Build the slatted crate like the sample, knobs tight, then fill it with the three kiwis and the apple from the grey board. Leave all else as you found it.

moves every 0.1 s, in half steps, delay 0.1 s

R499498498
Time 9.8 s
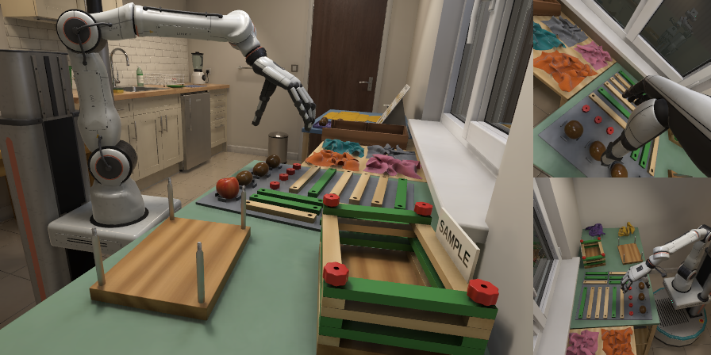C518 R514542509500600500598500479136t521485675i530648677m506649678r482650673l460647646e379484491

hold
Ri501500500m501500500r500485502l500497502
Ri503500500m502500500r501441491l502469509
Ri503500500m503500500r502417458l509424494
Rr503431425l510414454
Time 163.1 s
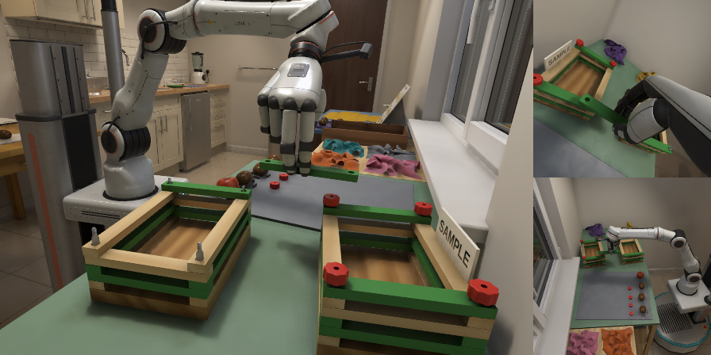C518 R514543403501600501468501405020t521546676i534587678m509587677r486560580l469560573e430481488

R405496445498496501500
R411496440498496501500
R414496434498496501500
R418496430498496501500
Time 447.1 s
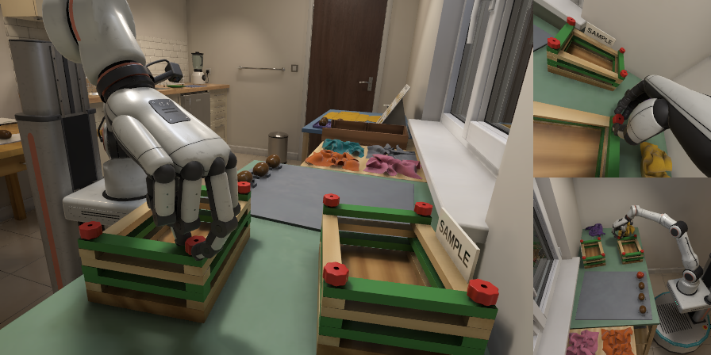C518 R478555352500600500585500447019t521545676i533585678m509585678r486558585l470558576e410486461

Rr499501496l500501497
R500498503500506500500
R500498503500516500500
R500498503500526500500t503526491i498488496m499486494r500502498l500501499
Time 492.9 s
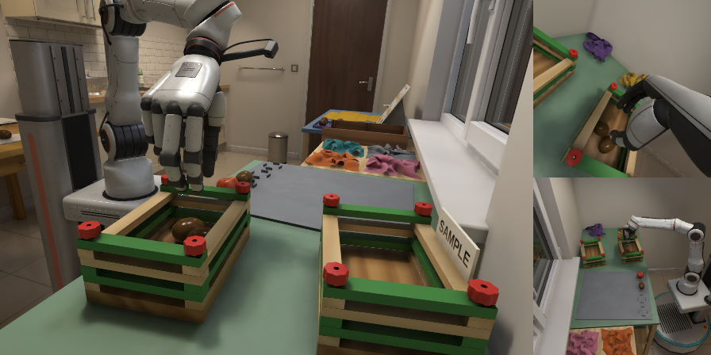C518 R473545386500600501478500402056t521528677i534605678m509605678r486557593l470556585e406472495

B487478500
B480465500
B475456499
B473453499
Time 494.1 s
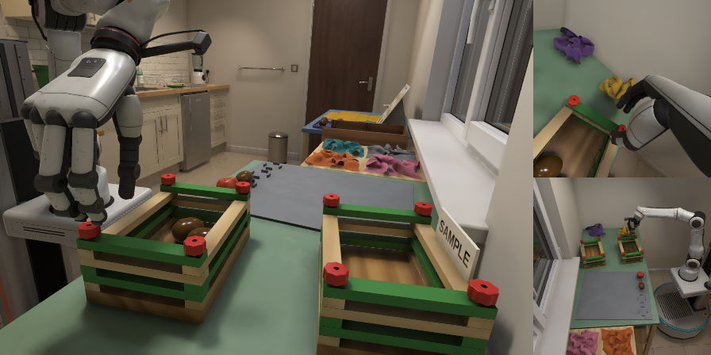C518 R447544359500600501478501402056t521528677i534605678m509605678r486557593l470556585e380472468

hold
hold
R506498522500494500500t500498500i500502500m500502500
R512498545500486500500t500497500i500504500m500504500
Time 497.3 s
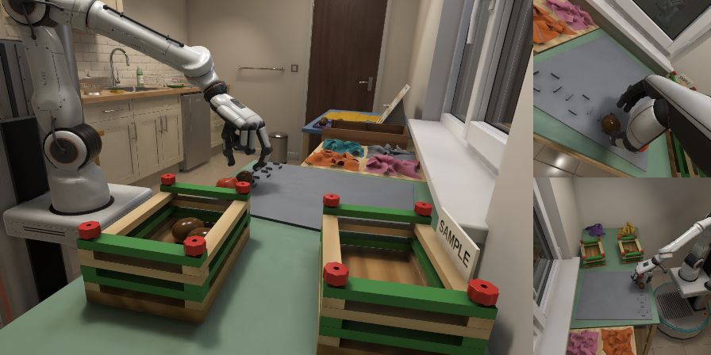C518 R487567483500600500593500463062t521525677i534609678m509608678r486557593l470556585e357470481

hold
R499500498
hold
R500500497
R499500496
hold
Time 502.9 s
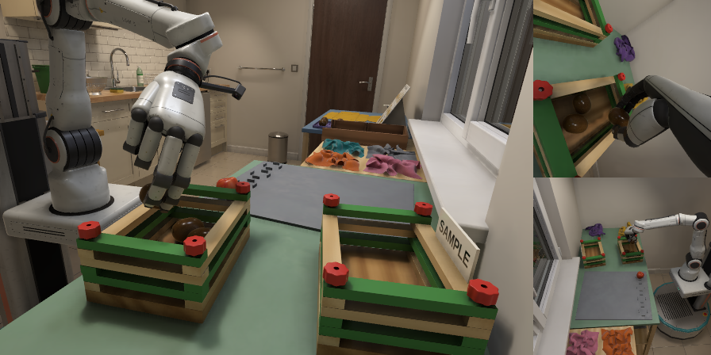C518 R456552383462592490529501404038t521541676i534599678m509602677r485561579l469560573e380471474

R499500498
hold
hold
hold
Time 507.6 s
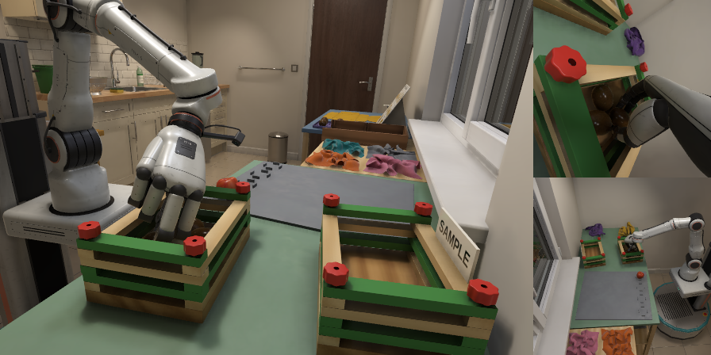C518 R456574383461591488529500404042t520539676i534601678m509602677r485561579l469560573e386472471

Rt500497500i500503500m500502500
Rt500497500i500502500m500499500r500500501l500500501
Rt501495500r500499502l500500504
Rt501494501m500498501r500497508l501497507
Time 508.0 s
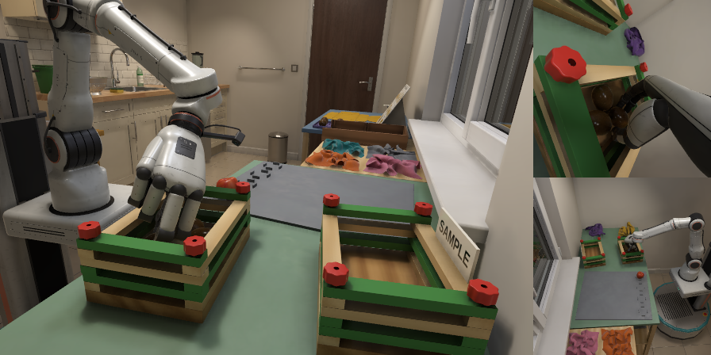C518 R456574383461591488529500404048t520535676i534604678m509605677r485561580l468560573e386472471

R498488501m500500501r500498505l502495506
R498468501r500498509l501498506
R498442501t500499500r500499507l501498504
R498416501r500499506l501500503
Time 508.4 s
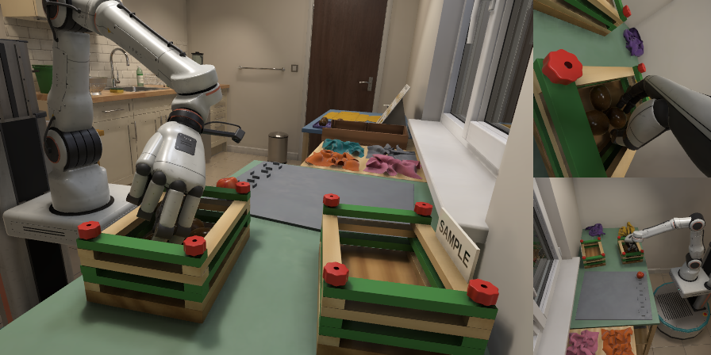C518 R456571383461591488529500404053t521530677i534604678m509604678r486558587l469555580e385472471

R501402507504494499500l501500502
R503406521509486495500
R509424547512480492500r500500501l500500501
R517456578513476491500
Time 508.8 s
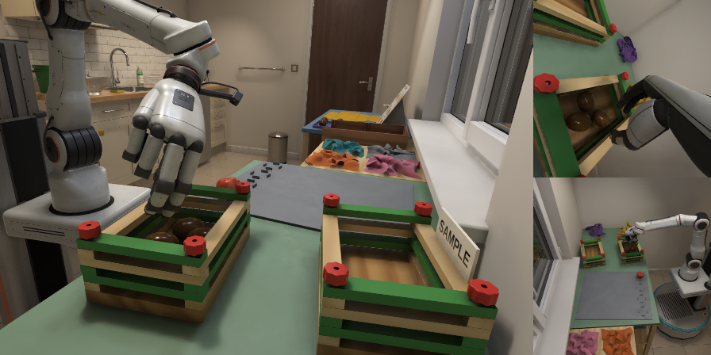C518 R456552385463592488534502406054t521529677i534604678m509604678r486557593l470555584e378470476

R522482595514474488500
R523494602514474488500
R524500601514474488500
R526504600514474488500
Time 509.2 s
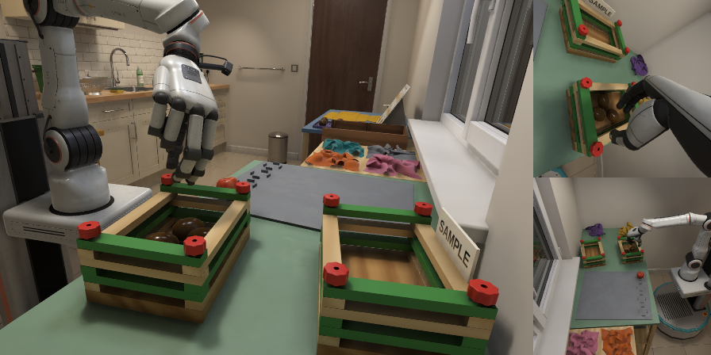C518 R461546404473596490552506415054t521529677i534604678m509604678r486557594l469555584e366469483

R525508602515472487500
R524514601514472485500
R523524599512472487500
R523530597511472485500
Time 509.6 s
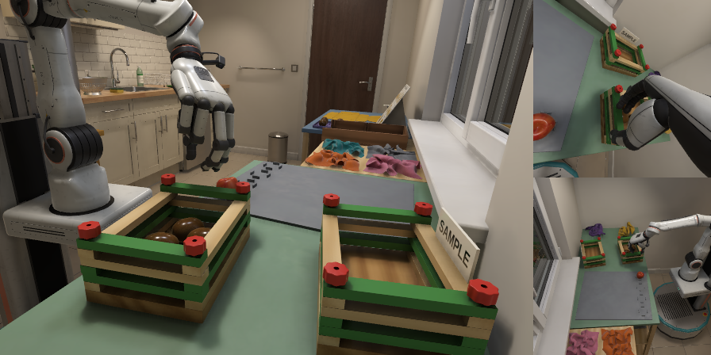C518 R468548426483598493569507428054t521529677i534604678m509604678r486557594l469555584e356470487

R523536597511472485500
R522538595511472485500
R520540584509474486500
R516540571508478488500
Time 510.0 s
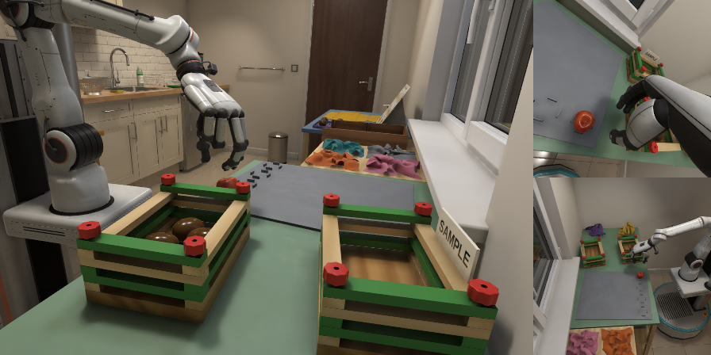C518 R473555447493600496584504445054t521529677i534604678m509604678r486557594l469555584e348471487

R513536552508486491500
R508530530506494495500
R503522516
hold
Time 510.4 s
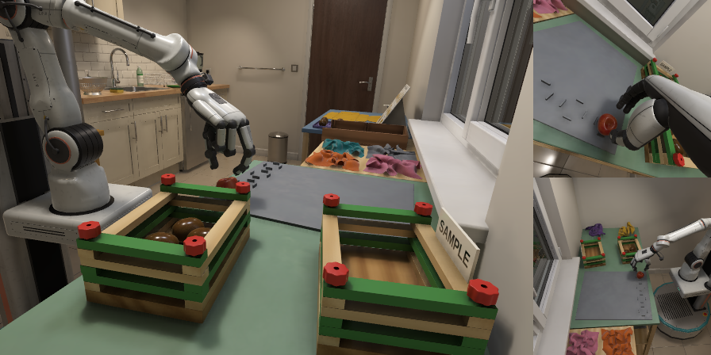C518 R477562459499600499590500455054t521529677i534604678m509604678r486557594l469555584e347472486

R500502500502500499500
R499500498
hold
hold
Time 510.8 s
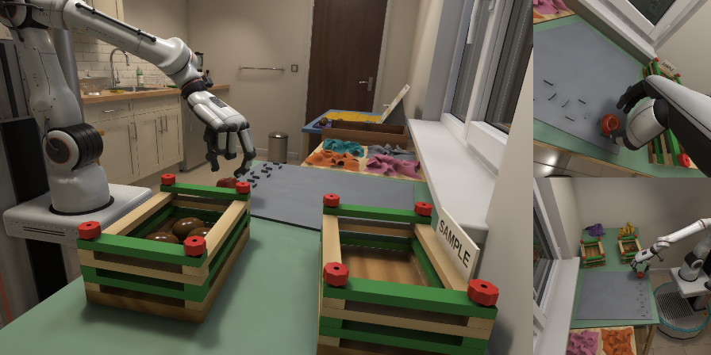C518 R477564460500600500590500455054t521529677i534604678m509604678r486557594l469555584e347472486

hold
hold
hold
R500500497
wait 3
R500510500t500494500i500505500m500505500
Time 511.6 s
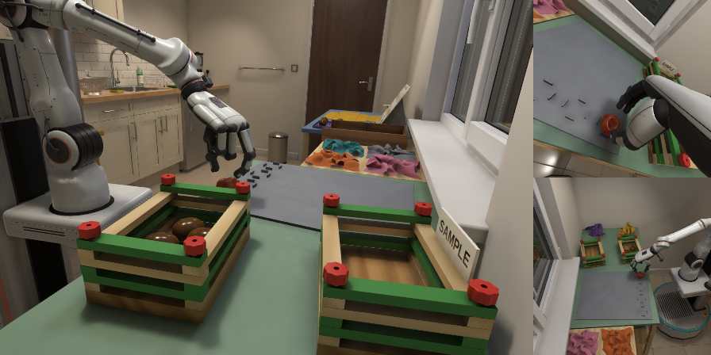C518 R477564459500600500590500455054t521529677i534604678m509604678r486557594l469555584e347472486

R499520498t500490500i500510500m500510500
R499524498
R499522498
R499528498
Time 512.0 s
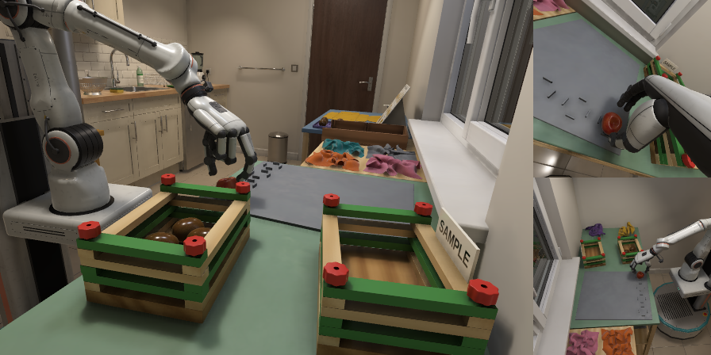C518 R477567459500600500590500456071t521521677i534613678m509613678r486557594l469555584e348471486

R499532498
R500534500
R498532501
R500520500
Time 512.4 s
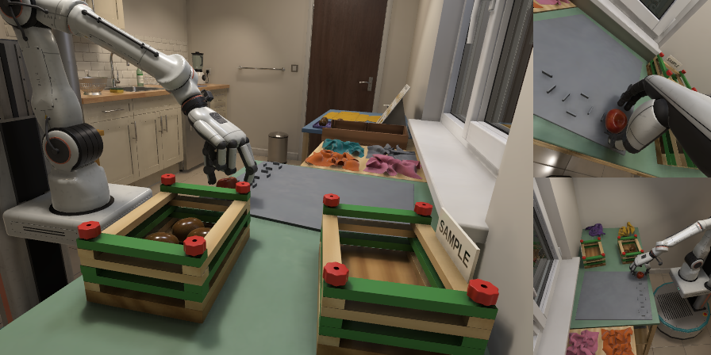C518 R477574459500600500590500455073t521519677i534614678m509614678r486557594l469555584e351471485

R499506498
hold
hold
Rt501506500i500497500m500497500
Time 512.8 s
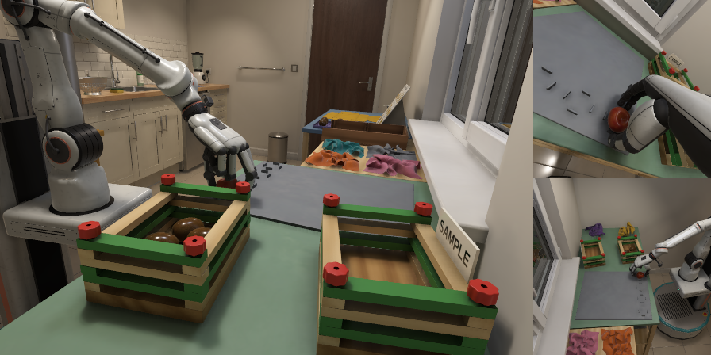C518 R477577459500600500590500455073t521519677i534614678m509614678r486557594l469555584e352471485

Rt501508500i500495500m500495500
Ri500495500m500495500
Rt500499500i500495500m500495500
Rt500498500i500495500m500495500
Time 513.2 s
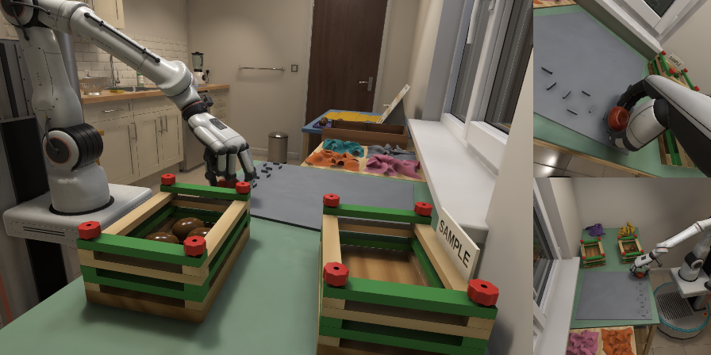C518 R477577459500600500590500455062t522526677i534610678m509609678r486557594l469555584e352471485

Ri500494500m500495500
Ri500494500m500495500
Ri500494500m500495500
Ri500499500m500495500
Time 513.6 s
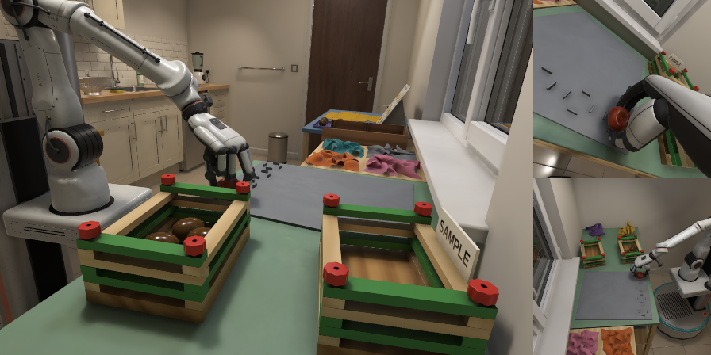C518 R477577459500600500590500455058t521524677i534603678m509603678r486557594l469555584e352471485

Rm500495500
Rm500495500
Rt500502500i499498500m500499500
Rt500507499i499496499m500499499r500500499l501500499
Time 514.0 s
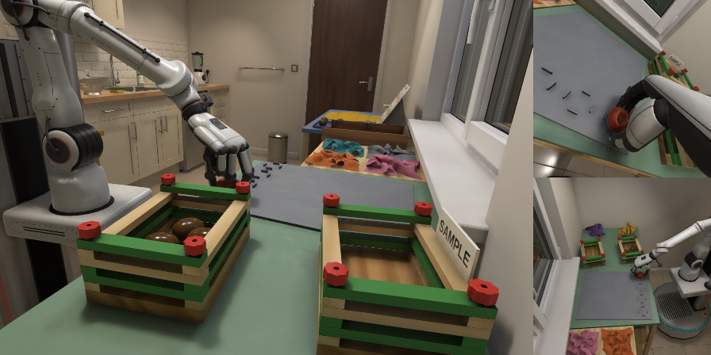C518 R477577459500600500590500455055t521523677i534602678m509598678r486557594l469555584e352471485

Rt500511499i499495499m500497499r500500496l501501497
R499496498t501513498i500494499m500495498l501501496
R498480494r500500496l501501496
R498462486500498500500t501512498i499493499m500494498r500500496l501501496
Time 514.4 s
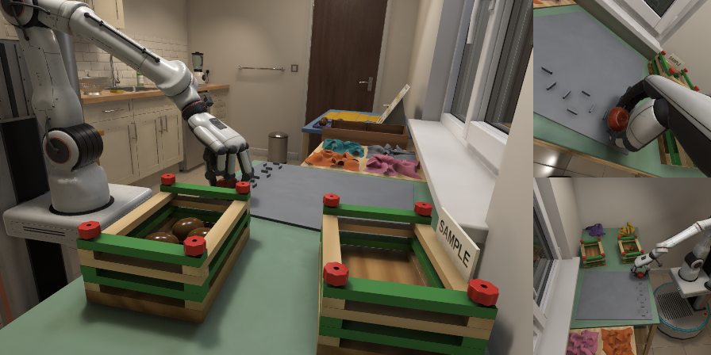C518 R477576459500600500590500455052t521526676i534601678m509598678r486557590l470556581e352471485

R495450470500492500500i499492499r500500496
R490446455500484500500r500501496l500501497
R488448447500478500500r500501496l500501497
R490452443500476500500
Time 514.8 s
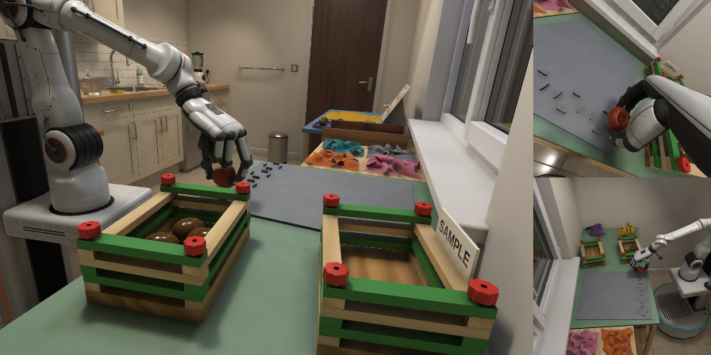C518 R475566452500600500593500463052t521526676i534600678m509597678r486558585l470557577e348472488

R490454440498476501500r500501496l500501497
R489454438498476501500
R488452431500474500500
R485448425500472500500r499502498l500501499
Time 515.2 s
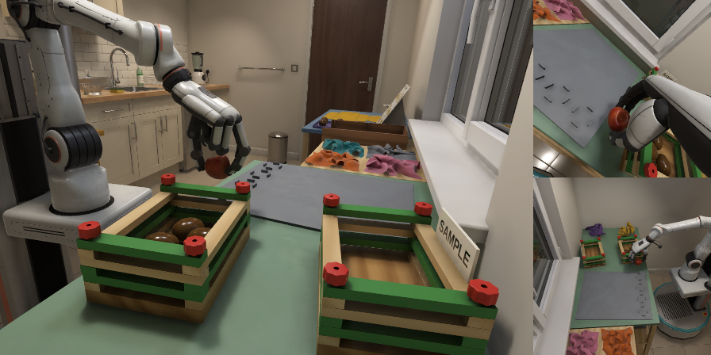C518 R473555439500600500598500481052t521526676i534600678m509597678r486559581l469559573e351471491

R485446418498468501500
R483450414498466501500
R484462408500468503500
R483476404498468501500
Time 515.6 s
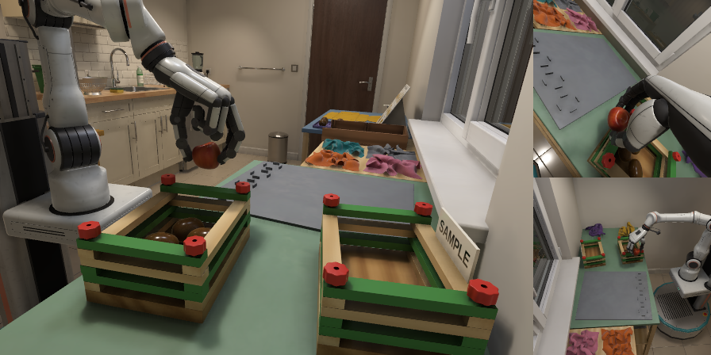C518 R470544421501600500600499505052t521526676i534600678m509597678r485560580l469560573e362470487

R480498401493468498500
R477514401489470496500
R477520403486472496500
R478520405485472497500
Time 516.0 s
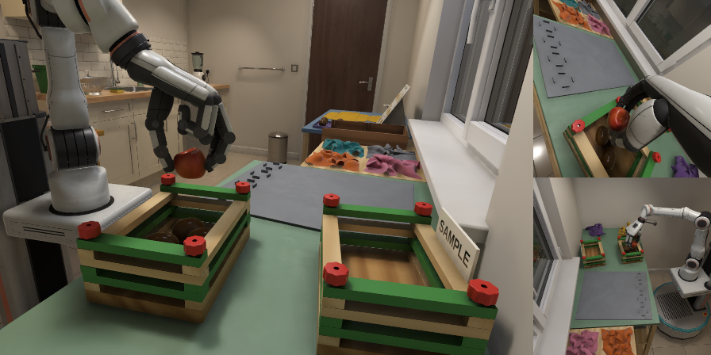C518 R466544399504600495596497528052t521526676i534600678m509597678r485560580l469560573e373470474

R480520404485472497500
R482520412485474497500
R484518427487478498500
R487516442489482499500
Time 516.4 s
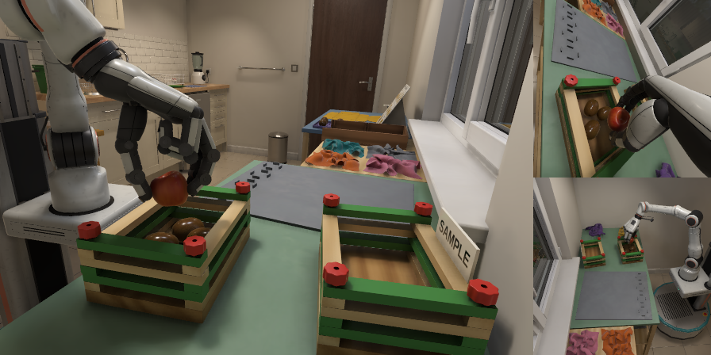C518 R462548379510598486588498548051t521526676i534600678m509597678r485560580l469560573e380473459

R490516461
R494512481
R498506494498500501500
hold
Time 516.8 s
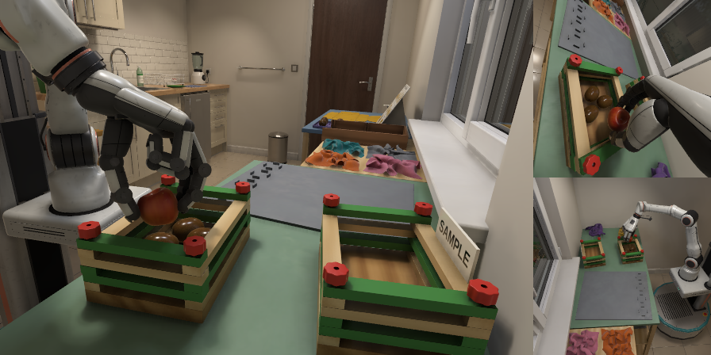C518 R460552371511598483585500553051t521526676i534600678m509597678r485560580l469560573e382476452

hold
hold
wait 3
R500496503
R498496504
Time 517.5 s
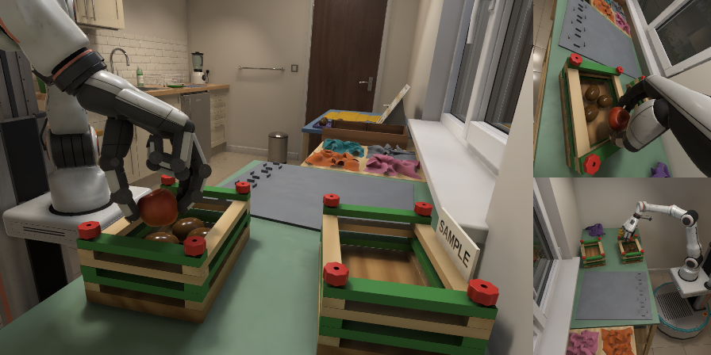C518 R460552371511598482585500553051t521526676i534600678m509597678r485560580l469560573e382476452

hold
hold
hold
R504516507
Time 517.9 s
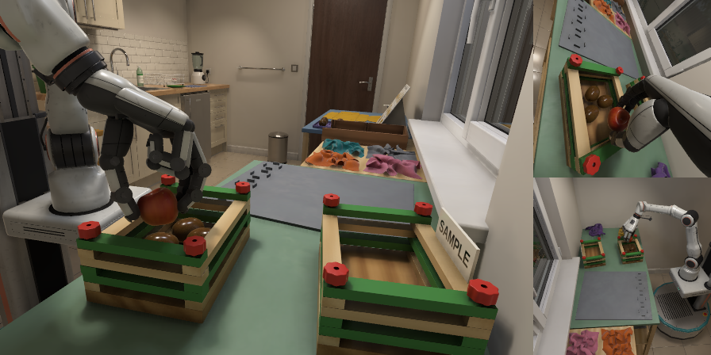C518 R460552371511598482585500553051t521526676i534600678m509597678r485560580l469560573e382476452

R509534513
R508548512
R502550506
R498544501
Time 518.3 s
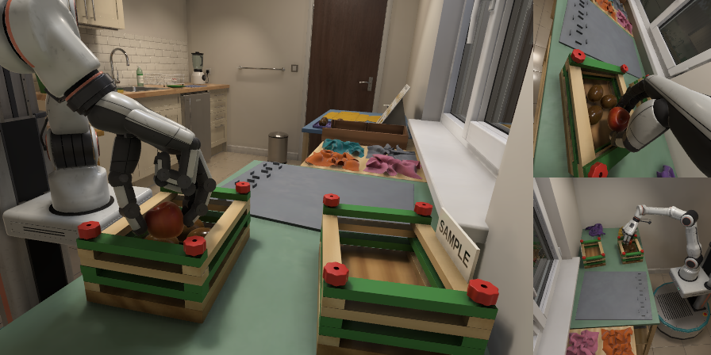C518 R462560373510598482585501553051t521526676i534600678m509597678r485560580l469560573e383476452

R498528501
R498512501
hold
R500498503502500499500
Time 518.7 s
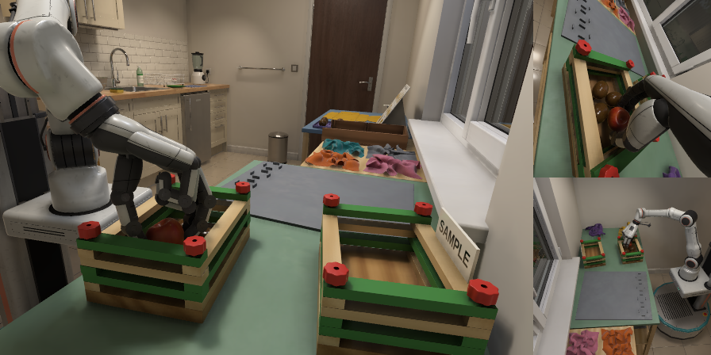C518 R462566373511598482585500553051t521526676i534600678m509597678r485560580l469560573e383477451

hold
hold
R498498501
R498502501
R498506501
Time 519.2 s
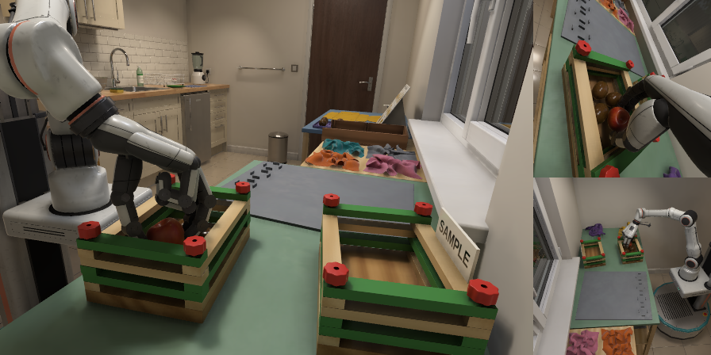C518 R462566373511598483585500553051t521526676i534600678m509597678r485560580l469560573e383477451

R498510501
R498510501
R498510501
R500508503
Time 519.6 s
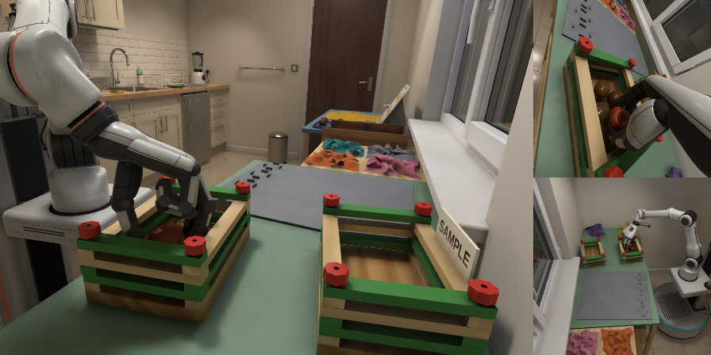C518 R462568373511598483585500553051t521526676i534600678m509597678r485560580l469560573e383477450

R500508503
R498508501
R498510501
R498510501
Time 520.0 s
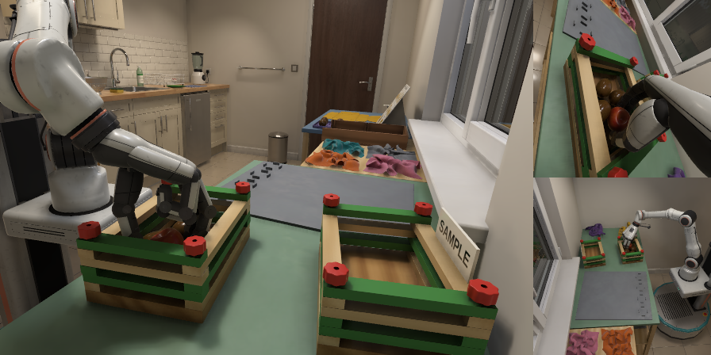C518 R462571373511598483585500553051t521526676i534600678m509597678r485560580l469560573e384477449

R500510503
R498508501
R498510501
R498512501
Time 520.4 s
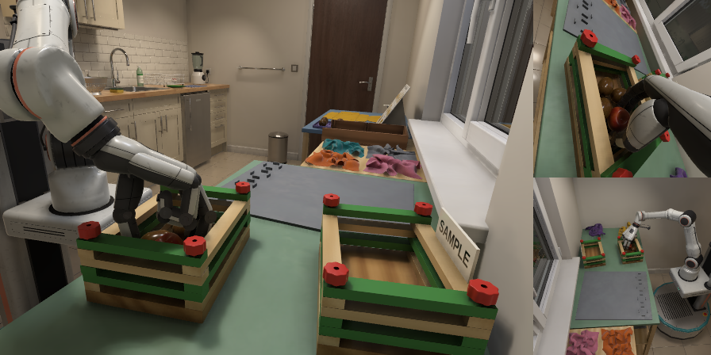C518 R462573373511598483585499553051t521526676i534600678m509597678r485560580l469560573e384478449

R500494503
hold
R498496501t502513499i499493498r500501499
hold
